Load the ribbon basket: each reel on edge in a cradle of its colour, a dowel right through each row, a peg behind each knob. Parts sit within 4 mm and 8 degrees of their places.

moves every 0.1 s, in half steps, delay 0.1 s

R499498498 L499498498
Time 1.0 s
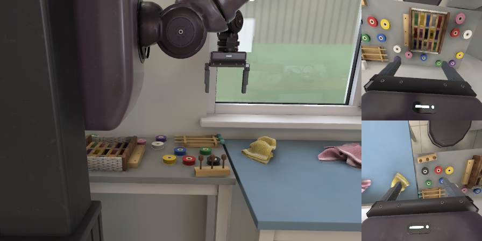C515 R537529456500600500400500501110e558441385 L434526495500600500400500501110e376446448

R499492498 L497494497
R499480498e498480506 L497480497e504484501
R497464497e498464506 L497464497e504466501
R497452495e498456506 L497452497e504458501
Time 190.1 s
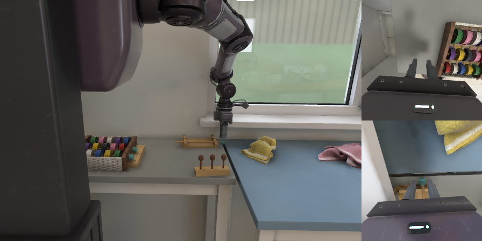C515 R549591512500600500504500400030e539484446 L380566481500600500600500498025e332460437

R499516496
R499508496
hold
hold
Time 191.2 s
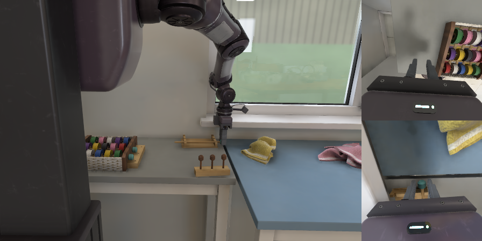C515 R548595511500600500504500400030e537487446 L380566481500600500600500498025e332460437

hold
R499498496500500500470
hold
R499498496
hold
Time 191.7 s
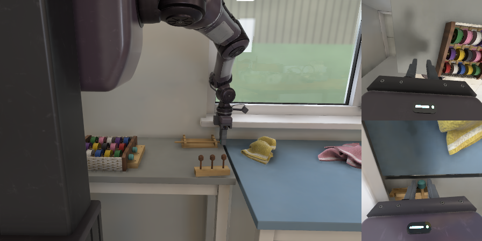C515 R548595511500600500504500400021e537487446 L380566481500600500600500498025e332460437

hold
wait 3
R499478496
R494462492e517470499
R469462479500502500500e529464492
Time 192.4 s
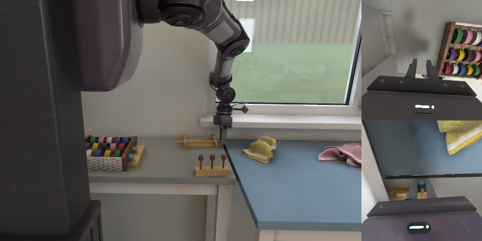C515 R548593511500600500504500400020e538486446 L380566481500600500600500498025e332460437

R437474464500504500500e533474484
R422484459500504500500e523482484
R419492456500504500500
R419500456499504502500
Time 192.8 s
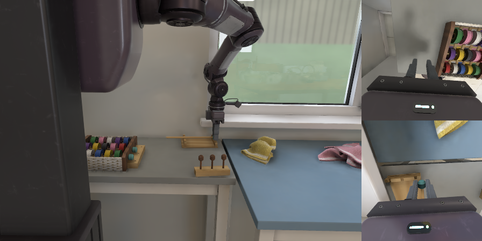C515 R537588506500600500502500400020e546479442 L380565481500600500600500498025e332460437

R421506457499504502500
R430512462500504500500
R440516469
R455514481
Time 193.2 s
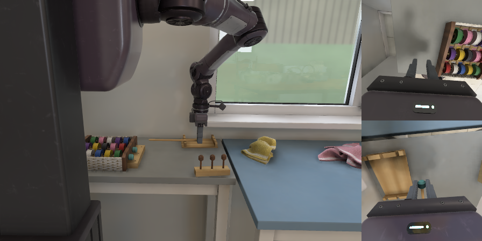C515 R520589497500600500498500400020e548479440 L380566481500600500600500498025e333460437

R467508493
R478502498
R486500498
hold
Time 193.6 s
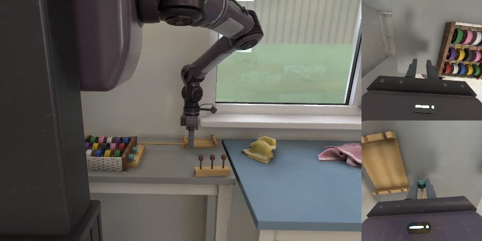C515 R512591495500600500498500400020e546481442 L380566481500600500600500498025e333460437

hold
hold
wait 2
R502500501
hold
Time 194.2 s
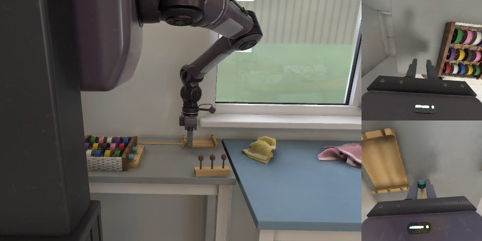C515 R511591495500600500498500400020e545482442 L380566481500600500600500498025e333460437

hold
hold
R494498498
R488498499
R484498498
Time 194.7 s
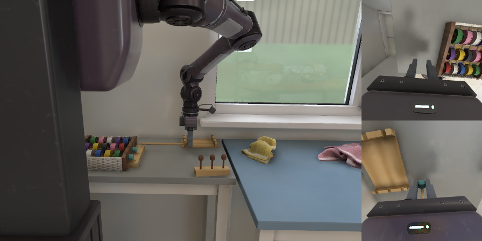C515 R511592495500600500498500400020e545482442 L380566481500600500600500498025e333460437

R484498498
R482498497
R482498497
R480498497e481498515
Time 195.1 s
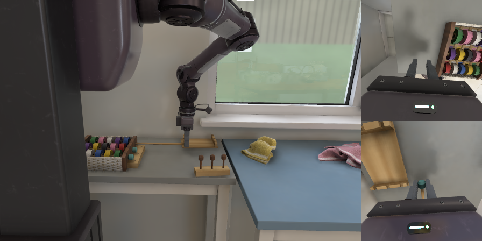C515 R507592496500600500498500400020e543482443 L380566481500600500600500498025e333460437

R480498498
R488498499
hold
hold
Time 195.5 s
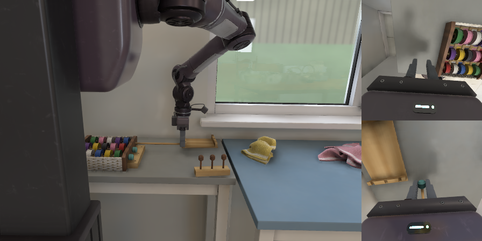C515 R503592496500600500498500400020e541482445 L380566481500600500600500498025e332460437

R484498498
R463498498
R444498499
R432498500
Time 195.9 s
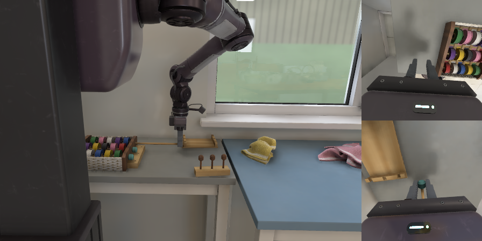C515 R500592496500600500498500400020e539482446 L380566481500600500600500498025e332460437

R424500497
R422500497
R424498497
R430498499
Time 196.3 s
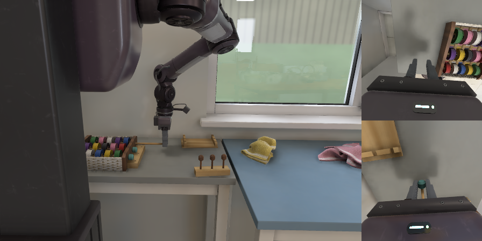C515 R483592496500600500498500400020e530485451 L380566481500600500600500498025e332460437

R438498499
R444498499e448506515
R452498499e453500514
R461498497
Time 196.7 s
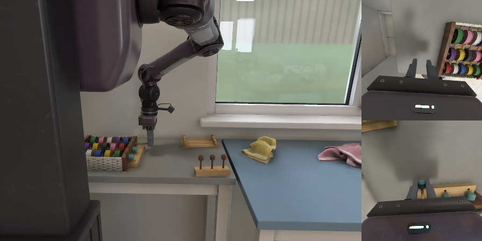C515 R469592496500600500498500400020e519487454 L380566481500600500600500498025e332460437

R469498498
R478498498
R484498498
R488498499
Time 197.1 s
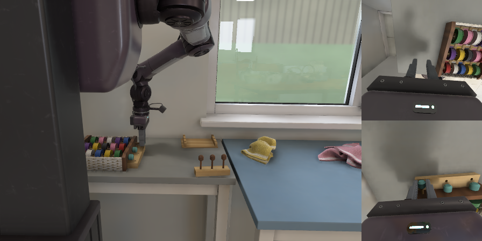C515 R461592496500600500498500400020e513487456 L380566481500600500600500498025e332460437

R490498497
R490500497
R490500497
R492498498
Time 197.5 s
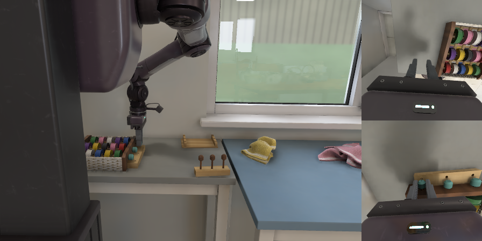C515 R458592497500600500498500400020e510488456 L380566481500600500600500498025e332460437

R496498499
hold
hold
R501498496500500500510
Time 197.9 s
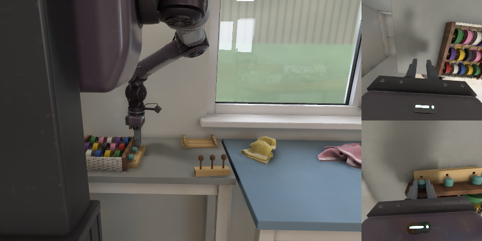C515 R457592497500600500498500400020e509488456 L380566481500600500600500498025e332460437

R501498496500500500509
R501498498
hold
R501498498
hold
R508486492
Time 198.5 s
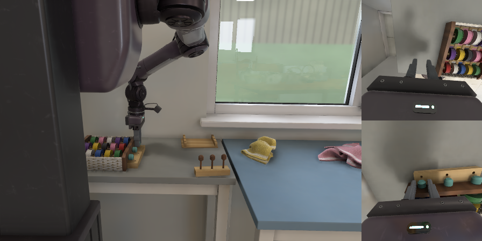C515 R457592497500600500498500400029e509488456 L380566481500600500600500498025e332460437

R523462486
R545454471
R568462450
R582474436
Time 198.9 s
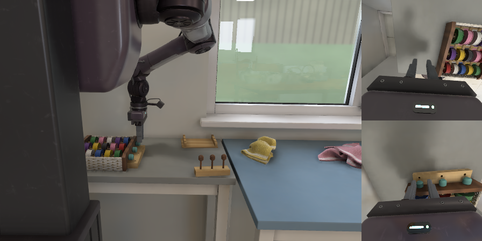C515 R461585493500600500498500400029e517484456 L380566481500600500600500498025e332460437

R583480432
R582484431e584482459
R582486431e579480454
R582486431
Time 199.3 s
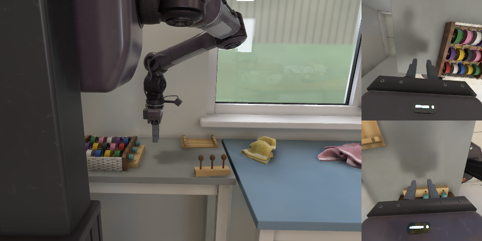C515 R480581479500600501498501400029e539480447 L380566481500600500600500498025e332460437

R581484433
R583484434
R583484432
R582486431
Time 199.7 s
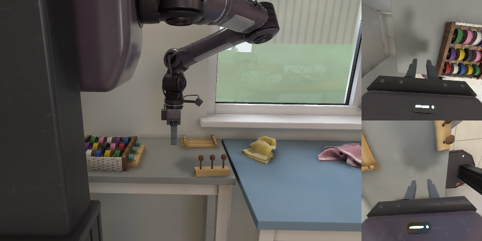C515 R498577464500600501498501400029e556477432 L380566481500600500600500498025e332460437

R582490431
R570498443
R549510458
R528518475498502499500
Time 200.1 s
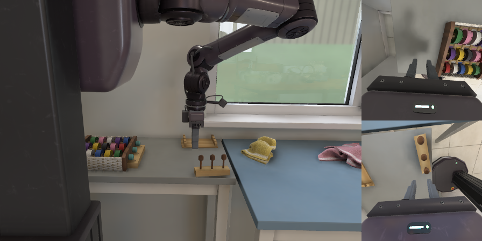C515 R515575450500600501498501400029e569474411 L380566481500600500600500498025e333460437

R511518491
R502510499500500500500
hold
hold
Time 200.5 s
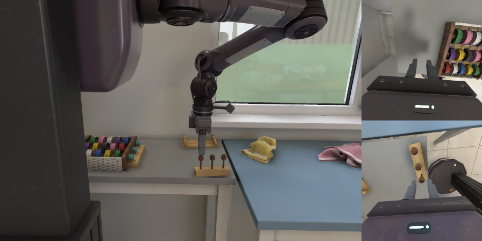C515 R519579447500600500498500400029e570475407 L380566481500600500600500498025e333460437

hold
R499500498
R498506499
R498518499
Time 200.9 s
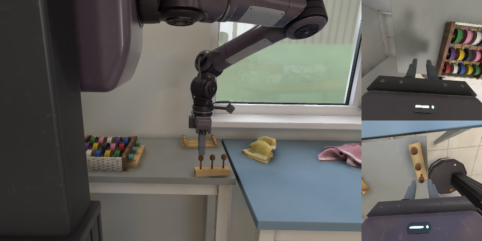C515 R519579447500600500498500400029e570475407 L380566481500600500600500498025e333460437

R499526498
R499528498
R499522498
R499514498e494500515
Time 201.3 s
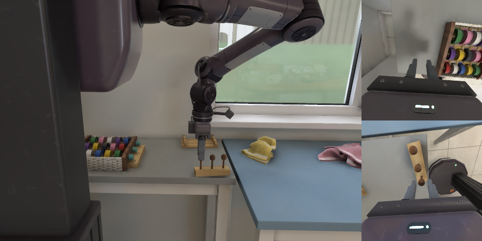C515 R518584447500600500498500400029e570477409 L380566481500600500600500498025e333460437

R501508498
hold
hold
R499498498
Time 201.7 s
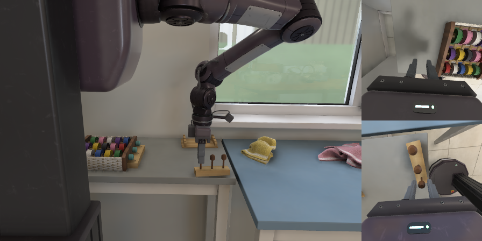C515 R518587447500600500498500400029e569477410 L380566481500600500600500498025e333460437

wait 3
R498498499
hold
R499500498
R499500498
hold
R499498498500500500471
hold
hold
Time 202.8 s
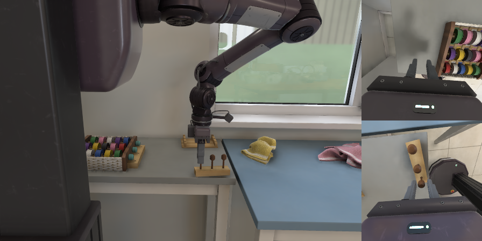C515 R518587447500600500498500400029e569477410 L380566481500600500600500498025e333460437

hold
hold
hold
hold
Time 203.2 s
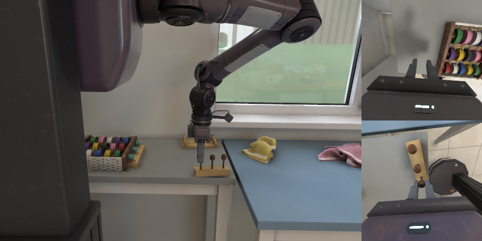C515 R518587447500600500498500400016e569477410 L380566481500600500600500498025e333460437

hold
R501496498
R501478498
R496460499
R474446505
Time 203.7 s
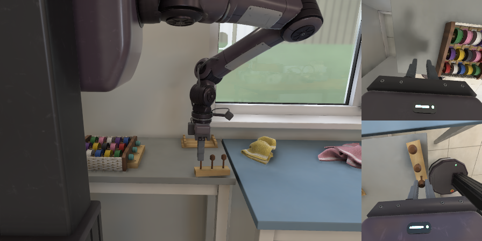C515 R518583447500600500498500400016e569476409 L380566481500600500600500498025e333460437

R449442511
R422456518
R402478522e447504599
R394488524e433506606
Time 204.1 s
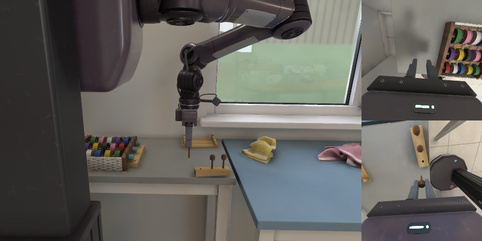C515 R505573450500600500498500400016e566475416 L380566481500600500600500498025e333460437

R394490522499500502500e428506594
R395492520e420508586
R397492521e411506579
R394494522e404492575
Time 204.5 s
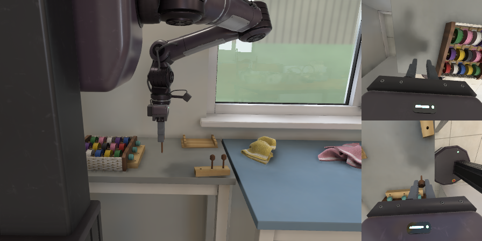C515 R481572456499600499498499400016e551476438 L380566481500600500600500498025e333460437

R398498523e406490563
R420504519e426502542
R445512510e450512523
R476516504501500502500e474512509
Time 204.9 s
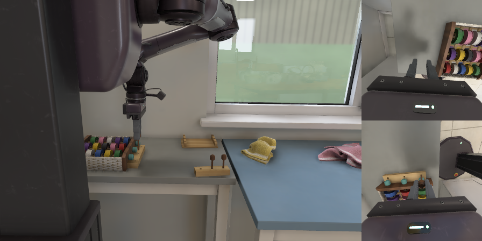C515 R461572461499600499498499400016e531475452 L380566481500600500600500498025e333460437

R496512501
hold
R503502497
hold
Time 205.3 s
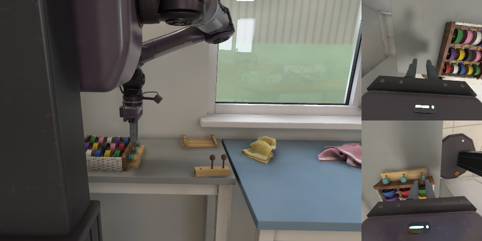C515 R460574462498600500498500400016e528477453 L380566481500600500600500498025e333460437

hold
R501498498
hold
R502498499
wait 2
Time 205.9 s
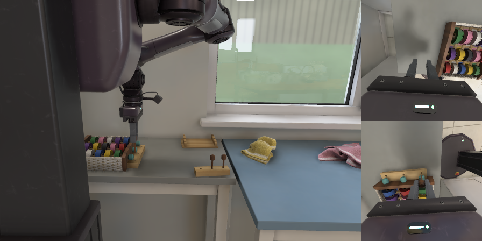C515 R460574461499600500498500400016e528477453 L380566481500600500600500498025e332460437

hold
R502510499498500499500
R502520499498500501500
R501526498
R502528499
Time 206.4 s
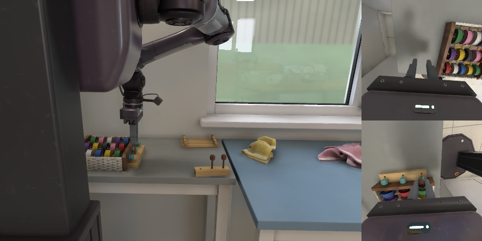C515 R459577461498600499498499400016e528479453 L380566481500600500600500498025e332460437

R501526496
R501522498
R502518499
R502516499
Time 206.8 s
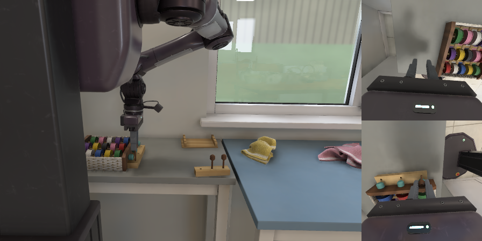C515 R460583462498600499498499400016e527482453 L380566481500600500600500498025e332460437

R502514499
R501512498
hold
hold
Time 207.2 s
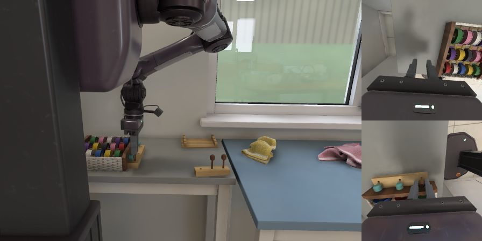C515 R460586462498600499498499400016e526484453 L380566481500600500600500498025e332460437

hold
R502500499500500500513
hold
hold
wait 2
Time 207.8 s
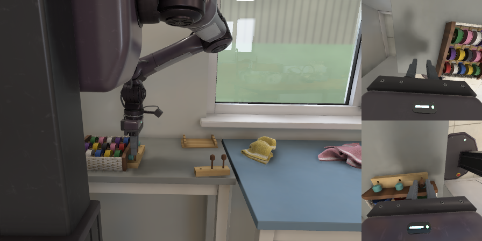C515 R460587462498600499498499400027e526484453 L380566481500600500600500498025e332460437

hold
R507484496
R516462494
R540454492
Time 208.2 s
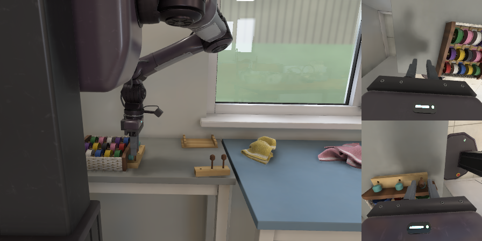C515 R460585461498600499498499400029e527483452 L380566481500600500600500498025e332460437

R568464486
R588476481501500498500e575472463
R595486481e575476455
R595492481e573482446
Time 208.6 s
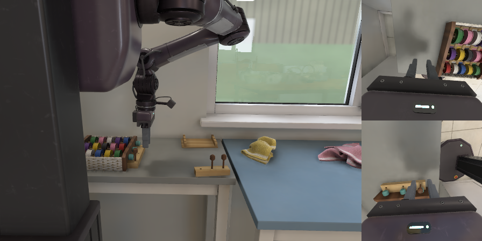C515 R473578459499600499498499400029e540477446 L380566481500600500600500498025e332460437

R595494481e574482438
R593492480
R593492480501500498500
R595492481
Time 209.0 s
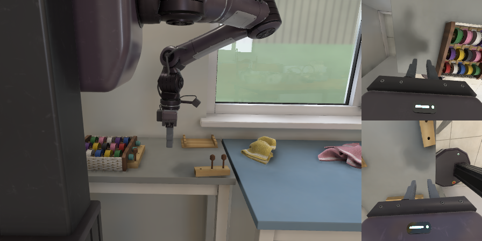C515 R494576455499600499498499400029e557473432 L380566481500600500600500498025e333460437

R595492481
R593496480
R593500480501500498500
R580506483
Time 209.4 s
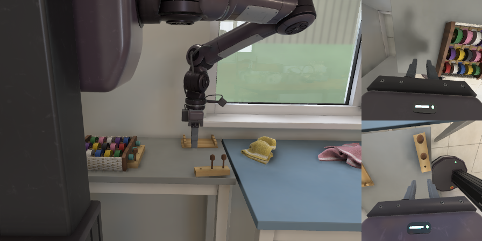C515 R515575451499600499498499400029e569472412 L380566481500600500600500498025e333460437

R555514488
R529518494
R509516498
R501510498
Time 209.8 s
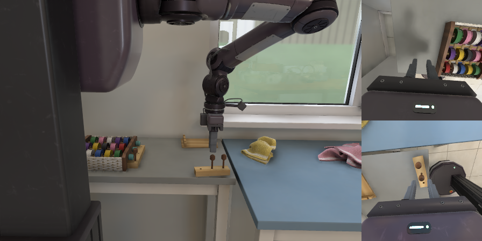C515 R528577448500600500498500400029e572472400 L380566481500600500600500498025e333460437

R499504498
hold
hold
hold
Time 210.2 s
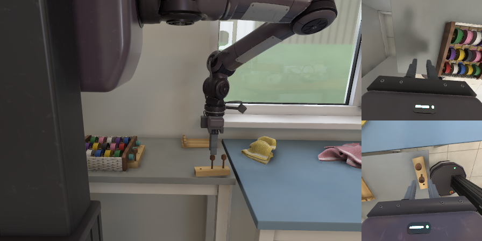C515 R528579448500600499498499400029e572472401 L380566481500600500600500498025e333460437

hold
hold
R498498499
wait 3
R496512499
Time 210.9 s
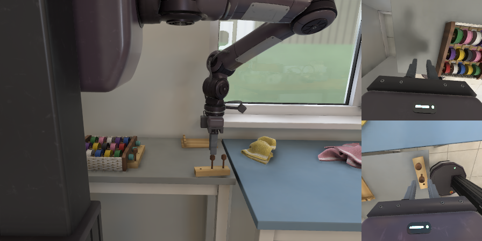C515 R528579448500600499498500400029e572472401 L380566481500600500600500498025e333460437

R496524499
R499528498
R501526498502500501500
R499518498e496500513
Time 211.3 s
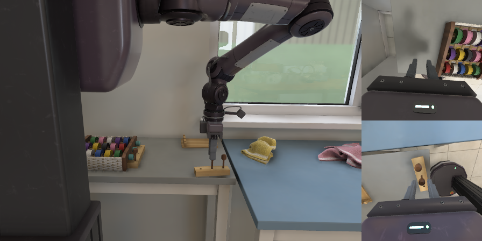C515 R528584448500600500498500400029e571474403 L380566481500600500600500498025e333460437

R499510498
hold
R499500498
hold
hold
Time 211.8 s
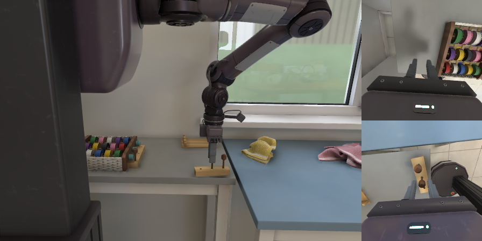C515 R528587448500600500498500400029e571474405 L380566481500600500600500498025e333460437

R501500498500500500471
hold
hold
R499498498
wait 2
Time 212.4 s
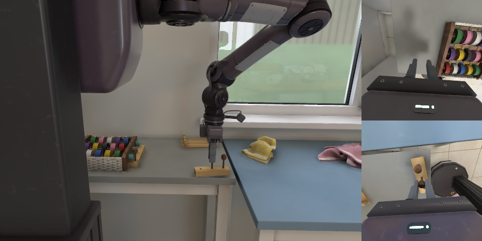C515 R528587448500600500498500400016e571474405 L380566481500600500600500498025e333460437

R501496498
R499480498
R496462501
R482446505
R465442513
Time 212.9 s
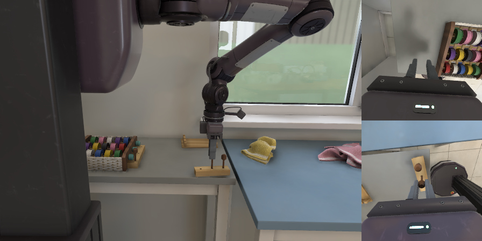C515 R528583448500600500498500400016e572473403 L380566481500600500600500498025e333460437

R439456524
R418478533
R410490539
R410492539e446498597
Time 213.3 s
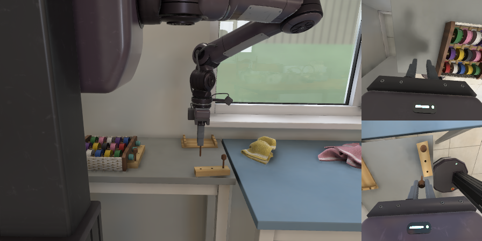C515 R515573454500600500498500400016e568471413 L380566481500600500600500498025e333460437

R411492535e442496590
R411494535e435500584
R411494537e431506576
R411492537e427506569
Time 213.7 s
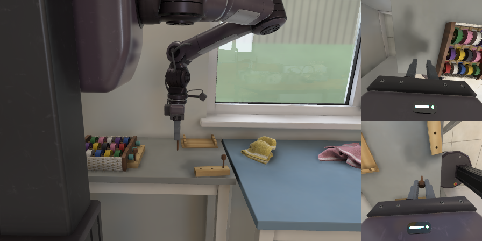C515 R496572463500600500498500400016e555471434 L380566481500600500600500498025e333460437

R411494537499500502500e424502562
R413494538
R413496538
R416500535
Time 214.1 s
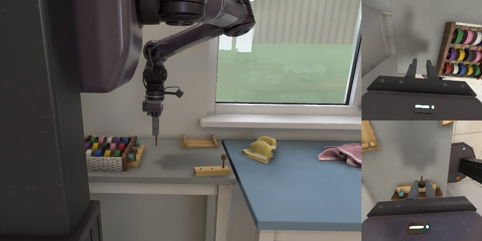C515 R476571472499600499498499400016e539472448 L380566481500600500600500498025e332460437

R434506527
R455512519
R479516507
R496512501
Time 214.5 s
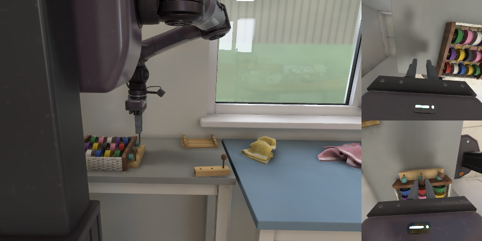C515 R460573479500600499498499400016e524475455 L380566481500600500600500498025e332460437

R504506499
hold
R503500497
hold
